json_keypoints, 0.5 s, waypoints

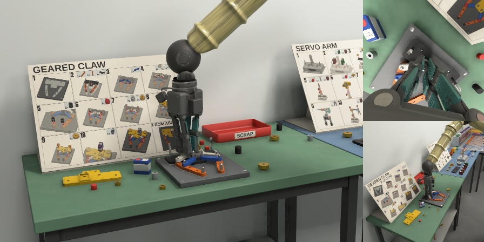R 843 -91 814, 0 0 -100, -15 -99 0, 9. Base. Camera 55 869 1188, 62 -74 -24, -77 -63 -4
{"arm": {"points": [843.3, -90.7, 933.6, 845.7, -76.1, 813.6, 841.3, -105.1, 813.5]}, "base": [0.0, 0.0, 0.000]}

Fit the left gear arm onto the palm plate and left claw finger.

{"arm": {"points": [842.8, -90.9, 927.5, 844.5, -80.9, 807.5, 841.5, -100.6, 807.5]}}
